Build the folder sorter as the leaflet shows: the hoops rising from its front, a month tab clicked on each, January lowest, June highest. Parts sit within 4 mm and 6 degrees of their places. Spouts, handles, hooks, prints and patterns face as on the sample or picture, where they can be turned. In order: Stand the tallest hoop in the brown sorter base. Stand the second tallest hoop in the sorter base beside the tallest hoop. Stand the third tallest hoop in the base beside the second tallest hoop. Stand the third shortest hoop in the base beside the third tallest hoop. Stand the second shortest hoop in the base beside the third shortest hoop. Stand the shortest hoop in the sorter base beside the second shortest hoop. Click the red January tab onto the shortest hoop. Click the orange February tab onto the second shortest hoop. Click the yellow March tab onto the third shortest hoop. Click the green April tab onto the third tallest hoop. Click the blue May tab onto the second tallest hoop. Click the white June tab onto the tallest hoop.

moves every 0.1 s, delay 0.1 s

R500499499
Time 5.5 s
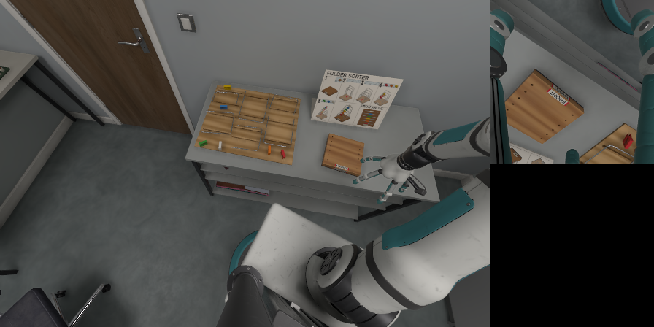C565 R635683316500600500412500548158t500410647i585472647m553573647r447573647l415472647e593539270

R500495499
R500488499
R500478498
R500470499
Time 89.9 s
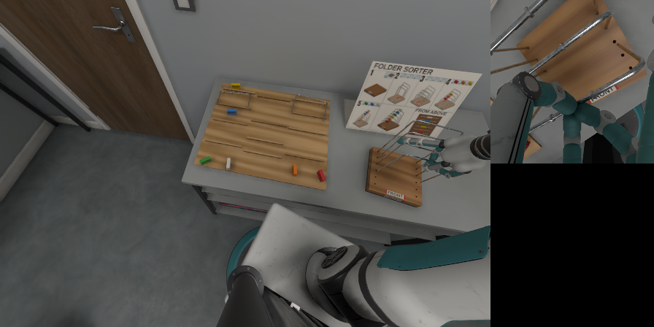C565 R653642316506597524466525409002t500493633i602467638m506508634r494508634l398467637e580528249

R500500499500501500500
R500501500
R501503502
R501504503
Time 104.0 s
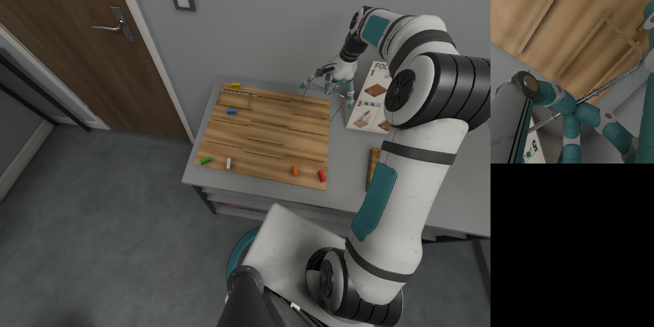C565 R587644387491600501553504584003t500492633i594469643m507508634r493508634l399467639e573547292

R517492436496524509500
R517492436497525509500
R517492436498525509500
R517492436498526508500
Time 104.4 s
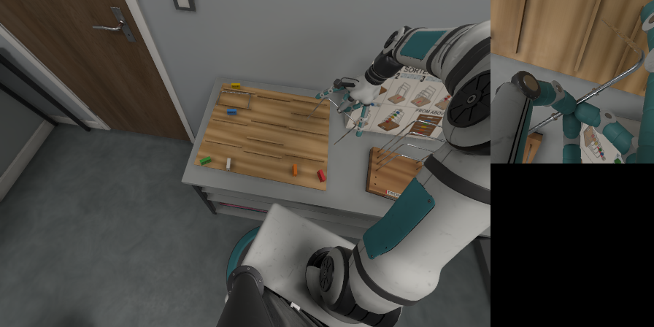C565 R594641360478598503579516559003t500492633i593470643m507508634r493508634l399467639e575534272

R517492436498528508500
R517492435499530508500
R517492435500531507500
R516492437501532506500
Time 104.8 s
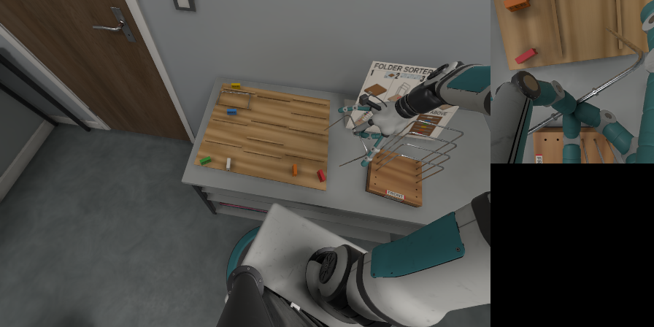C565 R601638332471594515595526519003t500492633i593470643m507508634r493508634l399467639e571526250

R517493440502534506500
R520496447503537506500
R524500459503540505500
R528503471503541506500
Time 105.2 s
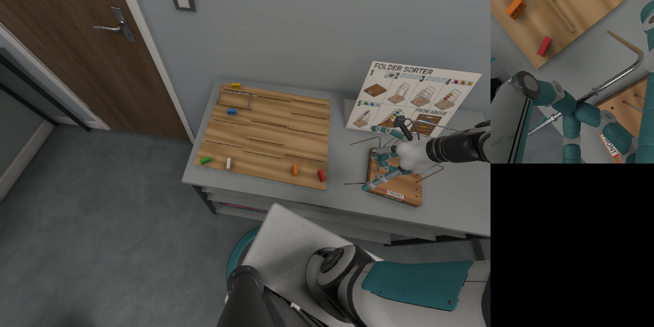C565 R608636313475591533590534474003t500492633i593470643m507508634r493508634l399467639e562524236

R533505481503541507500
R535507487503540508500
R535508490503539508500
R535507490504539508500
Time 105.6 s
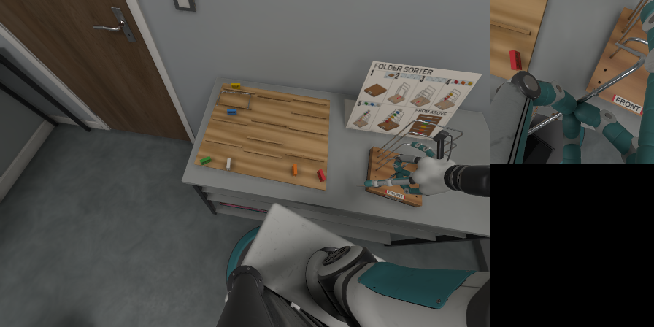C565 R624639305492586550549547426003t500492633i593470643m506508634r494508633l399467639e559524233

R535507490504538508500
R535507490504537509500
R534507492504535509500
R531507495502530508500
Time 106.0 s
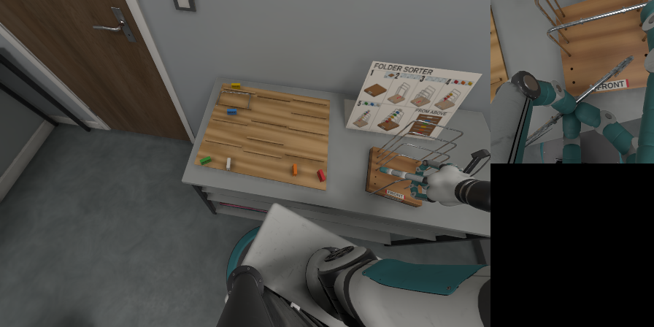C565 R640643301510583555496555417003t500492633i593470643m506509634r494508633l399467639e563524236

R525507500499522508500
R519507507495514507500
R513506514491507506500
R509505517488503505500
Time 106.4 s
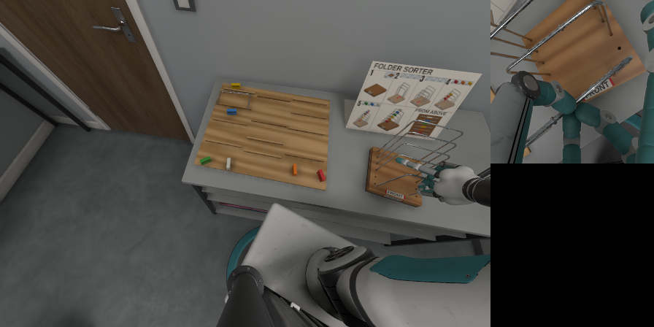C565 R649646303513588546470547417003t500492633i593470643m506509634r494508633l399467639e572525240

R506504516488501503500
R504503513490501501500
R503502508494501500500
R502501504497501500500
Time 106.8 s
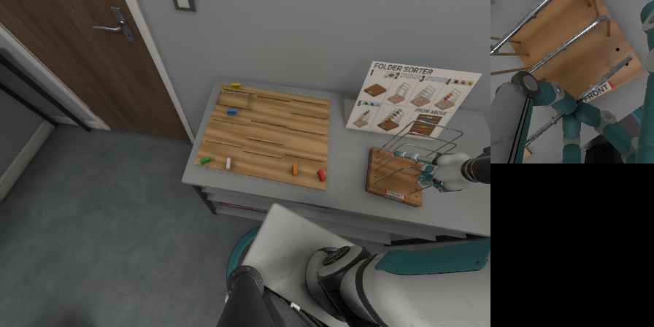C565 R651648308511594533468534412003t500492633i593470643m506509634r494508633l399467639e576526244

R500499501499500500500
hold
hold
R500499499
hold
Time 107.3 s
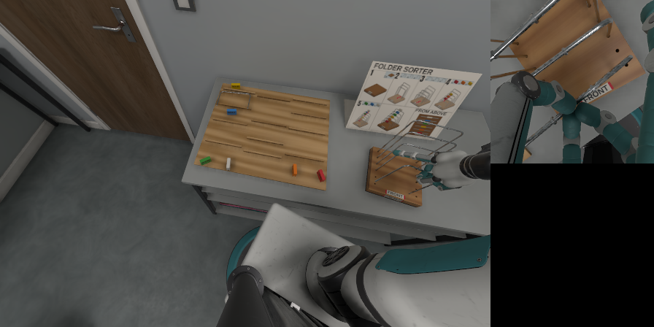C565 R651648309511594531468533411003t500492633i593470643m506509634r494508633l399467639e577527246

hold
R500500499
hold
R499500499
hold
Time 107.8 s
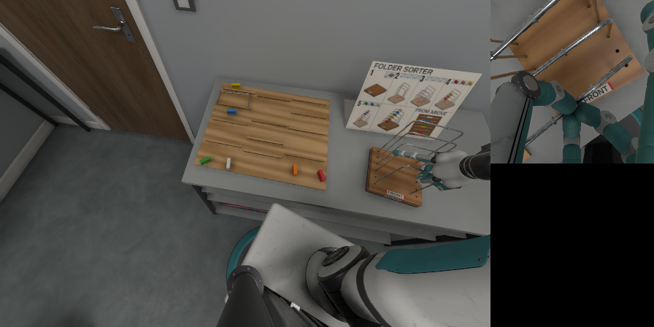C565 R651649309511594531468533411003t500492633i593470643m506509634r494508633l399467639e578527246

hold
R499499499
R498500499t500503498r504496496
R496501499
R494501498
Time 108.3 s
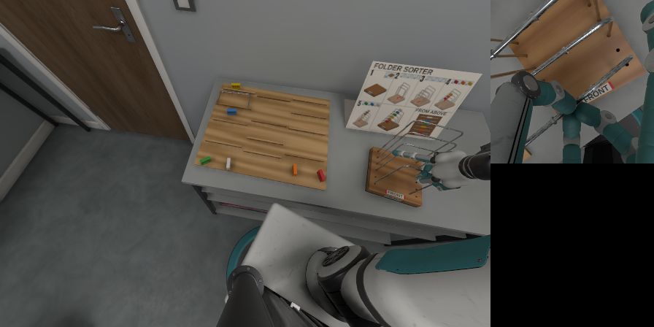C565 R650649309511594531468533411003t500492633i593470643m506509634r494508633l399467639e577526246

R493501498
R493501498
R493502498
R493503498
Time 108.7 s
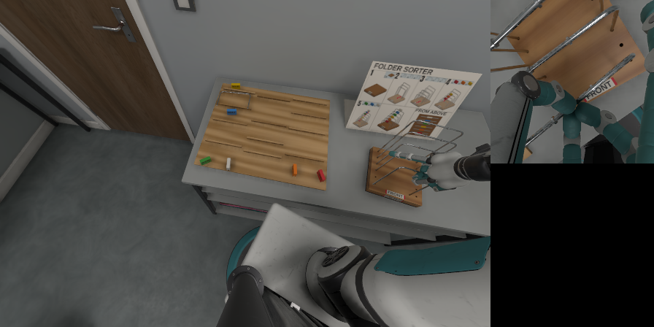C565 R648649309511594531468533411003t500492633i593470643m507508634r494508634l399467639e575526245

R493503497
R494502497
R494502498m496496496r504495495
R494501498
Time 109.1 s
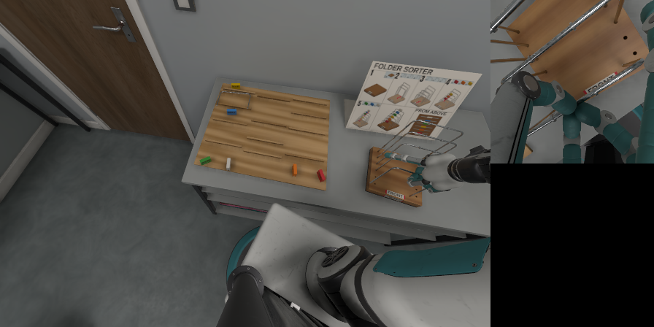C565 R645651308511594531468533411003t500492633i593470643m507508634r494508634l399467639e574526244

R495500498
R497500499
hold
hold
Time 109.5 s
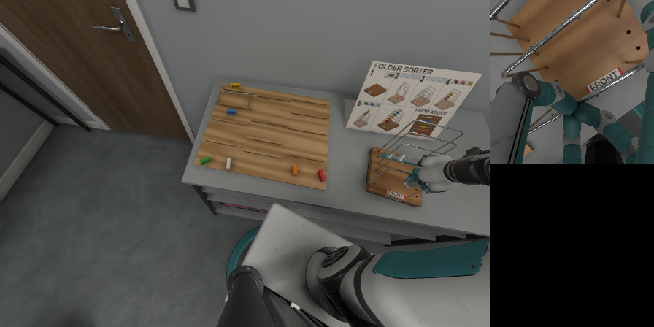C565 R643652308511594531468533411003t500492633i593470643m506508634r494508634l399467639e574526244

hold
Rt500505497i502500499m495494494r506492492
Rt500508494i501500500m493491491r508490489
Rt500509493i499500501m492490490r508489488l501501501
Ri497501502l502501501
Ri496501502
hold
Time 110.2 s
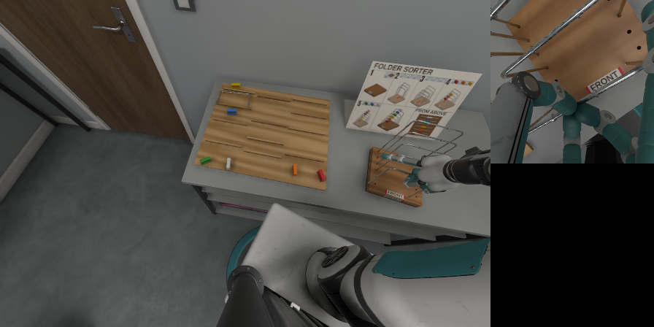C565 R643652308511594531468533411002t500493632i592470644m506508634r494508633l401468640e574526244

Rl503501502
R500498499i498501501l505502503
R500496499
R502494500
R505494502501500499500
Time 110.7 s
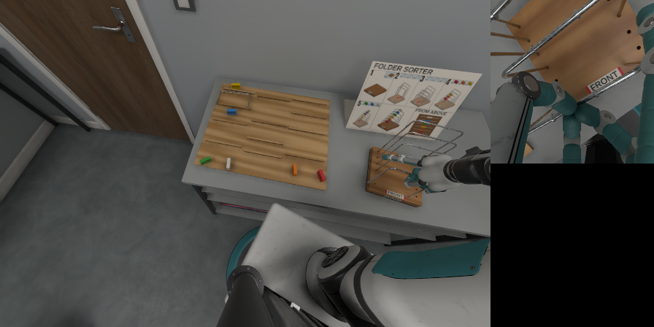C565 R643651308511594531468533411002t500493632i589471645m506508634r494508633l406470643e573526244

R508497504503500497500r509488488l502500501
R511499505504500496500
R513499506505500496500
R513499506505499497500
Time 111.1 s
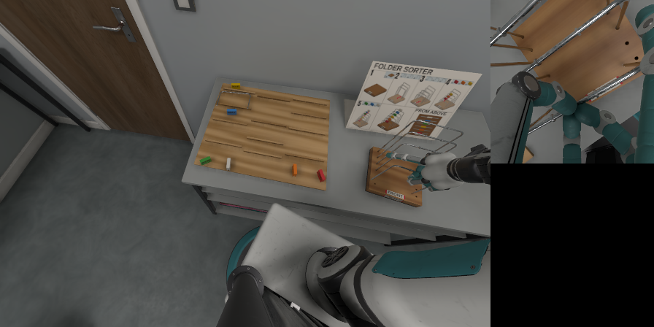C565 R647650310515592535469538413002t500493632i589471645m506508634r494508633l407470644e575526244

R510500504503499497500
R506500502502500498500
hold
hold
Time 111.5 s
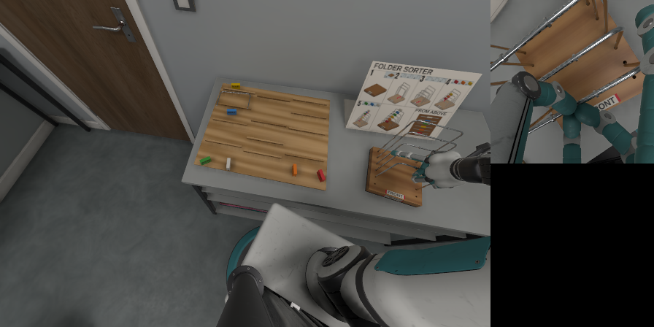C565 R651650312518590539471543414002t500493632i589471645m506508634r494508633l408470644e576526245

hold
R499500500500500499500
hold
R500501500500499499500
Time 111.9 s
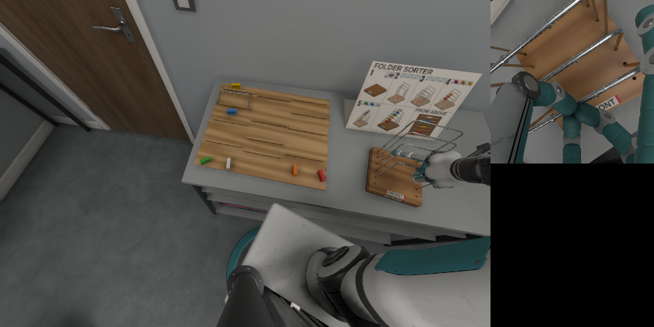C565 R651650313518590539471543414002t500493632i589471645m506508634r494508633l408470644e576526245

R500501500500499498500
R500500500
Rt500508495r509488487l501501500
hold
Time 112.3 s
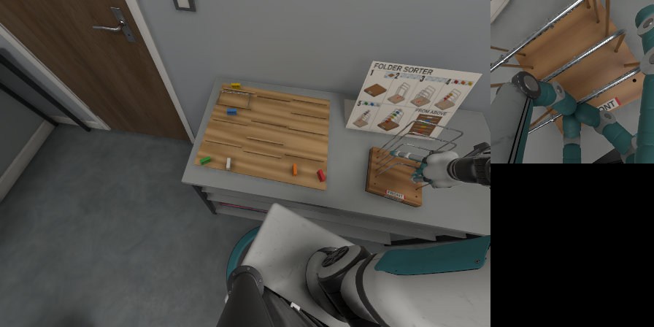C565 R651651313520590539473544414002t500493632i589471645m506508634r494508633l408470644e576526245

hold
R500500498t500508494r509488486l502501501
R500501498
R500503498
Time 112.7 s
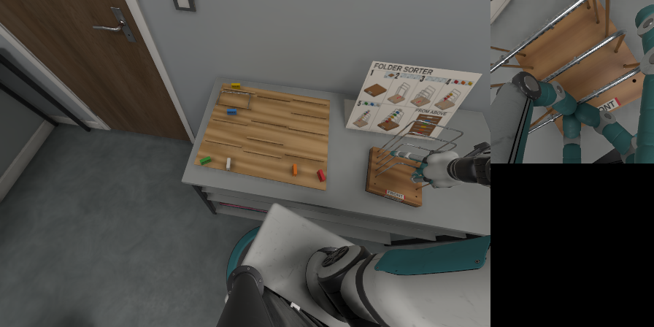C565 R651651313519590539473544414002t500493633i589471645m506508634r494508633l409471644e577526245

R500505499
R500505499
R500503499
hold
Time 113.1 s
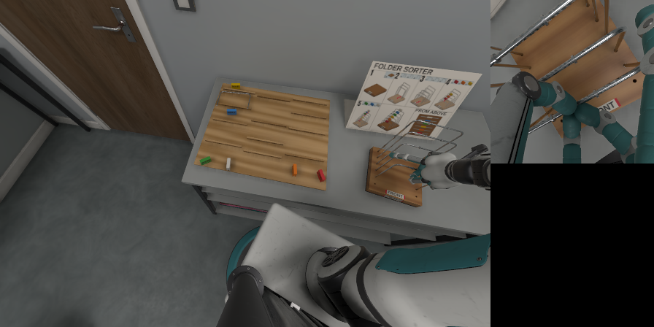C565 R651653312520590539473544414002t500493632i589471645m506508634r494508633l411471645e578527246

hold
hold
R500501499502500501500t500513490i501500499m490487486r511484481l499499499
R501501499505500502500t500516487m488485483r513482478
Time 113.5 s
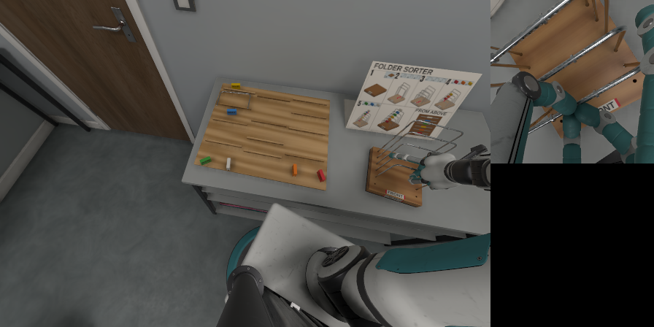C565 R651653312519589540473544415002t500493632i589471645m506508634r494508633l411471645e578527246

R501501498508500502500t500516486r513482477
R501501498511499502500l501500500
R501502499512500501500i499500500
R502502499512501498500
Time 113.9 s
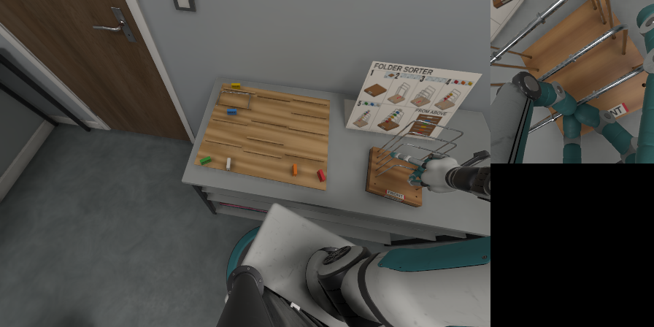C565 R651654313517583553472556422001t500493632i590471644m506507633r494508633l411471645e580527246

R501503499512501496500
R501504499511501495500
R501506499507501496500t500514488m489486485r512483478
R502508500504501498500t500512491i502499500m490488488r511484481l498500500
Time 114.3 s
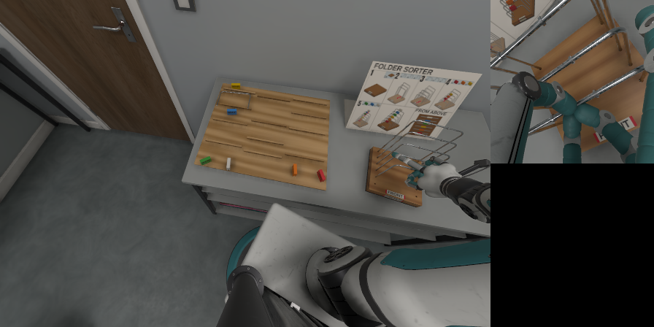C565 R652655313523574564475568431001t500493632i589471645m506507633r494508633l411471645e583528245

R502510501502500499500t500510493i504499499m492490490r510486483l496499499
R502511501t500507495i505498498m493492492r508487485l495498498
R501510500t500505498i506498497m495494495r507489488l494498497
R501508500t500503499i507498496m497497497r505493492l493498496
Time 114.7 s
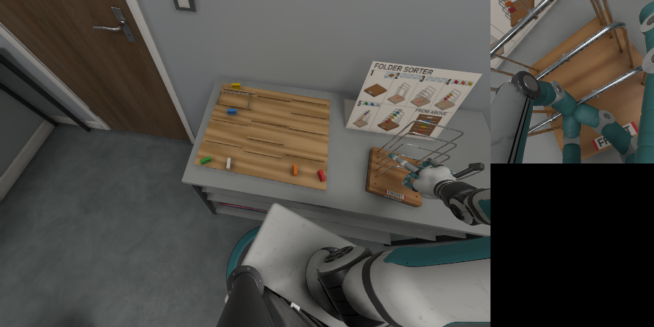C565 R652658314524572565476569432001t500492632i594470643m505507633r494507632l406469643e586529247

Rt500503500i508497495m498499499r504496495l492498495
R502506499i508497495m498498498r504496496l492497495
Ri507498495l493498495
Rl495498496
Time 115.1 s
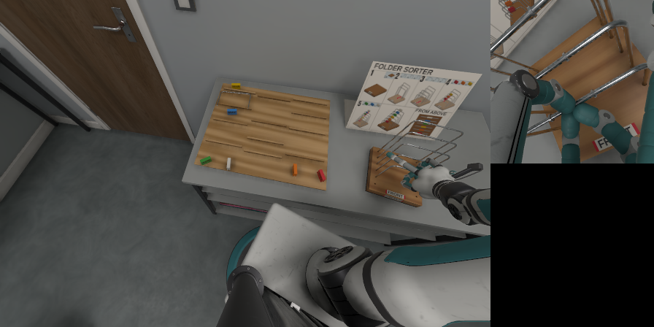C565 R652658314524572565476570432002t500491633i603466637m506506633r493506632l397466637e587529247

R502505499t500503499r503498497l498499498
R502503499t500501500i499500501m499499500r501499499l501500501
R502500499t500499500i498500502m500501500r500501500l502501502
Rr500501500
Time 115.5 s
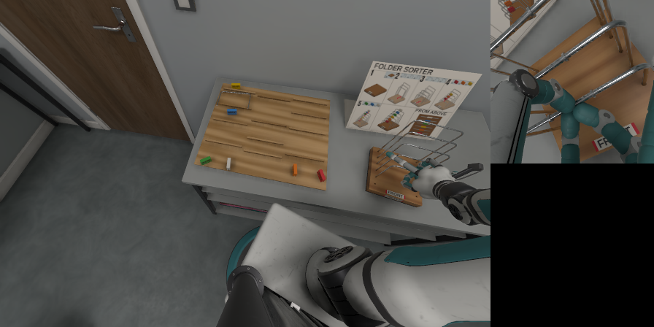C565 R652658313524572565475569432003t500490633i604466637m506506633r493506633l396466637e586529247

Rt500499500m501501500r500501500
Rt500499500m501501500r500501500
Rt500497500m502503500r499503500
Rt500493500i503499498m503506500r497505500l497499498
Rt500493500i506498495r498505500l494498495
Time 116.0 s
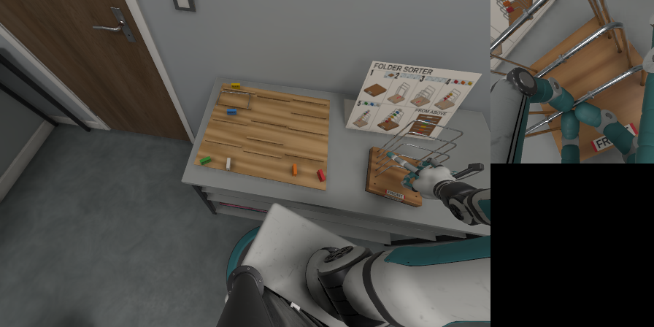C565 R652659313524572565475569432008t500487633i603466638m508508633r492508633l397467638e586529247

Rt500496500i508498493m502504500l493498494
Rt500500499i507498494l494498495
Rt500501500i507498494r500501500l495498495
R499498498t500501500r500501500
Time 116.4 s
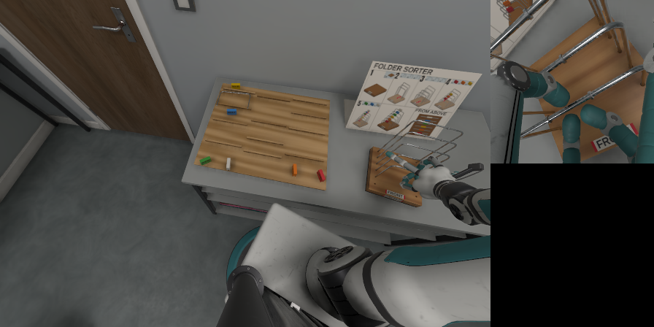C565 R652659313524572565475569432017t500483632i609465633m510513633r490512633l390464632e586529247

R498496497
R497491494
R496487490l499500499
R495484487
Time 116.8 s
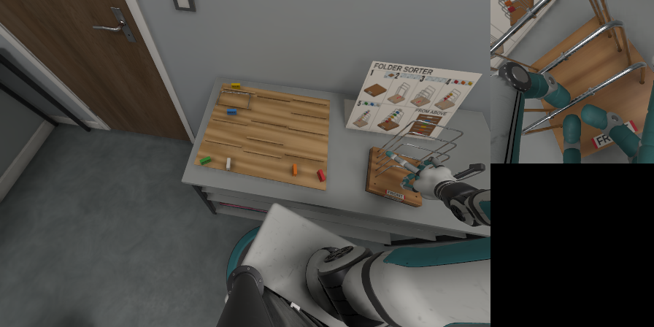C565 R651656312524572565475569432017t500483633i612463630m510513633r490513633l388463629e582528245

R495483487
R496486490
R498491493
R499495497
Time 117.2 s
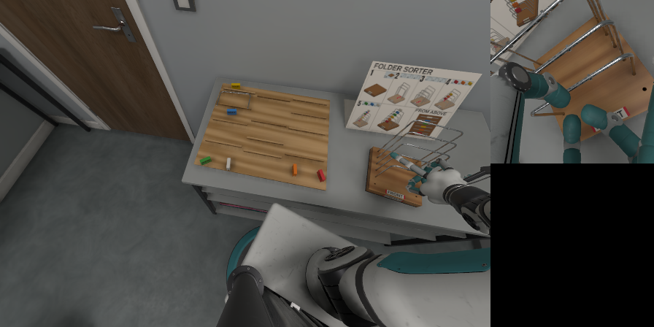C565 R650650307524572565475569432017t500483633i613463629m510513633r490513633l387464629e576526241

hold
hold
hold
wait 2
B498505500
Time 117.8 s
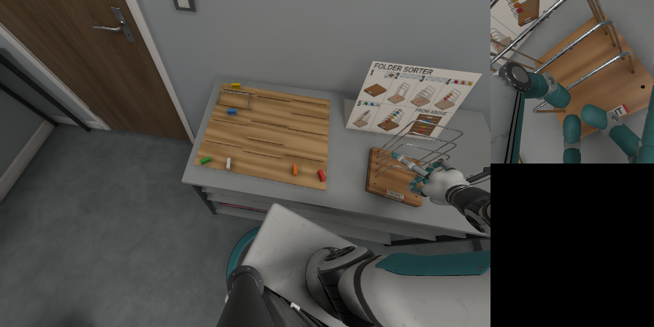C565 R649649307524572565475569432017t500483633i613463629m510513633r490513633l387464629e575526241

B495515500
B491526500
R497498500500500499500 B488535500
B486542500
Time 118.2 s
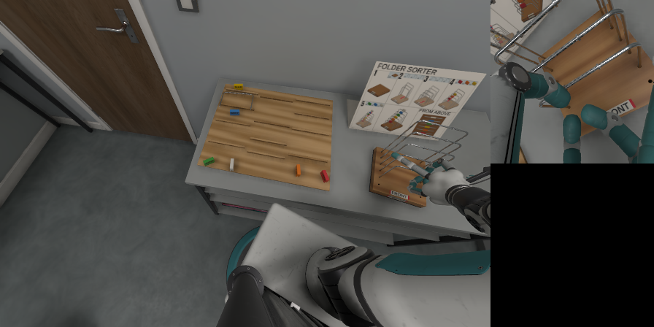C565 R649649307523572565475569432017t500483633i613463629m510513633r490513633l387464629e572526241

B484547501
R499500500 B483550501
B483551500
B484549500
